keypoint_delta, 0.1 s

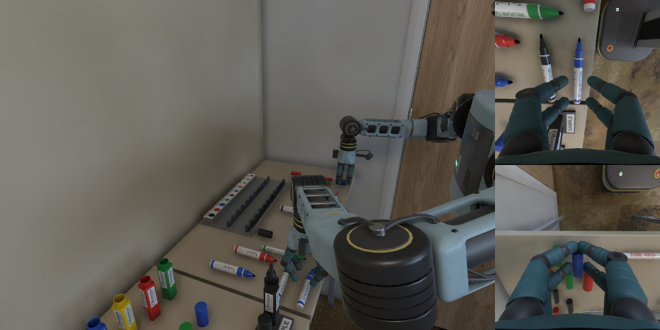R 364 535 1050, 0 100 0, -41 0 -91, 0, tips 19 -6 130, 19 7 130, -19 15 131, -19 -15 131. L 118 516 538, 2 100 1, 92 -1 -39, 26, tips 19 21 131, 19 -21 131, -19 -21 131, -19 21 131. Base. Camera 576, -2 40 92, 100 4 0

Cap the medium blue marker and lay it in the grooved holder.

R500500500t500502500i500496499m500495499r500505499 L503502498490502498499500496t500499501i500499500m500500500r500500500
